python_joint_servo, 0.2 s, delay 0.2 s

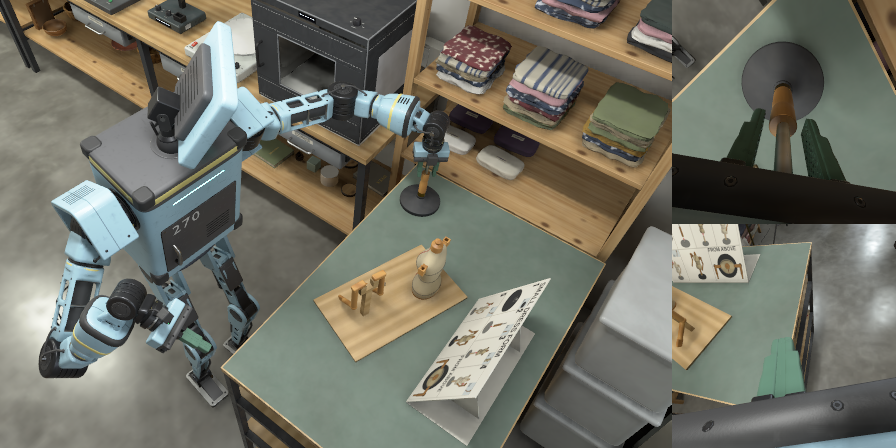R joints 37 46 -1 141 -123 90 23, 425 -260 304, 74 34 -58, 41 -91 0, 0. L joints 77 78 -65 61 -95 89 115, 391 696 149, 1 0 -100, 73 69 1, 39. Torso joints 507. Base. Camera 1035 -536 1534, -40 48 -78, 74 67 3
right.servo_j([0.637, 0.806, -0.018, 2.463, -2.148, 1.575, 0.395])
right.gripper.move(0.000)
left.servo_j([1.340, 1.363, -1.134, 1.070, -1.662, 1.554, 2.015])
left.gripper.move(0.039)
torso.move(0.507)
base.move(0.000, 0.000, 0.000)

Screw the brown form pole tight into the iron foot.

left.servo_j([1.318, 1.358, -1.101, 1.063, -1.672, 1.566, 2.867])
